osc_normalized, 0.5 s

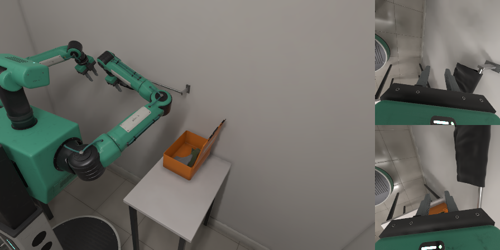R 615 -7 413, 43 -5 -90, 90 -9 43, 37. L 633 218 408, 41 -5 -91, 91 -11 41, 39. Base. Camera -322 -751 1063, 75 25 -61, 39 -92 10

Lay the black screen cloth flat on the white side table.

[0.248, 0.005, 0.325, 0.009, 0.005, 0.001, 0.33, 0.254, -0.096, 0.344, 0.008, -0.010, 0.000, 0.35, 0.000, 0.000, 0.000]
